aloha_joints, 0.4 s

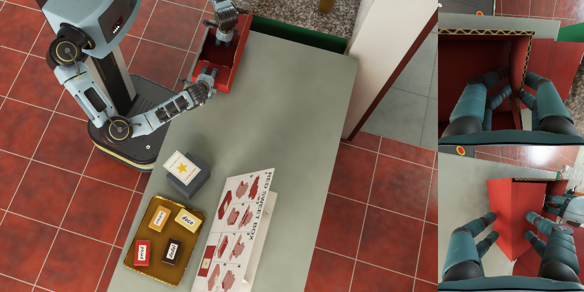R joints 59 29 -88 93 92 -47 -48, 408 58 64, -11 65 -75, -12 74 66, 46, tips 19 -30 131, 19 32 131, -19 32 131, -19 -30 131. L joints 22 51 -47 111 47 -100 -36, 366 276 19, -12 18 -98, -15 97 20, 0, tips 18 6 131, 19 -6 130, -19 -4 129, -19 9 131. Torso joints 757. Base. Camera 834 -701 1685, -16 31 -94, 89 45 0
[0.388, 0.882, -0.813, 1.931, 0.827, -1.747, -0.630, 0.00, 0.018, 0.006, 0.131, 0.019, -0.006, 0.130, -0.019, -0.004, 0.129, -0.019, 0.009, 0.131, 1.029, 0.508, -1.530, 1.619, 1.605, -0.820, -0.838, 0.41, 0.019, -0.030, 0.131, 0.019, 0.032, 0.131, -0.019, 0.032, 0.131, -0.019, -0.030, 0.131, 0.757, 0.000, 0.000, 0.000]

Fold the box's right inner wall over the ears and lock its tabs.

[0.387, 0.879, -0.815, 1.920, 0.831, -1.744, -0.637, 0.00, 0.018, -0.017, 0.116, 0.019, 0.026, 0.107, -0.019, 0.024, 0.110, -0.019, -0.025, 0.106, 1.149, 0.370, -1.641, 1.589, 1.404, -0.968, -0.556, 0.24, 0.019, -0.021, 0.130, 0.019, 0.021, 0.129, -0.019, 0.021, 0.129, -0.019, -0.018, 0.129, 0.757, 0.000, 0.000, 0.000]
